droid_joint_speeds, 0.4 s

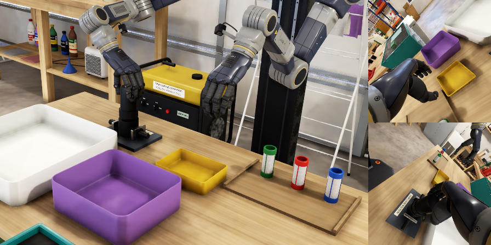R joints 55 65 -78 64 99 -86 -84, 503 -280 947, -1 -1 -100, 1 100 -1, 54, tips 15 12 124, 21 81 126, 4 81 126, -12 81 122, -28 83 110. L joints -29 39 19 88 -10 -87 -6, 575 59 1009, 0 0 -100, -97 23 0, 56, tips 15 -11 124, 21 -82 126, 4 -82 125, -12 -83 122, -28 -85 109. Torso joints 659. Base. Camera 1532 510 1429, -79 -45 -41, -51 86 5

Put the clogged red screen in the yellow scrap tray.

[0.63, -0.28, -0.25, 1.00, -0.96, 0.92, 2.13, 0.44, 0.000, 0.000, 0.000, 0.000, 0.000, 0.000, 0.000, 0.000, 0.000, 0.000, 0.000, 0.000, 0.000, 0.000, 0.000, 0.00, 0.00, 0.00, -0.01, 0.00, 0.01, 0.00, 0.41, 0.000, 0.000, 0.000, 0.000, 0.000, 0.000, 0.000, 0.000, 0.000, 0.000, 0.000, 0.000, 0.000, 0.000, 0.000, 0.001, 0.000, 0.000, 0.000]
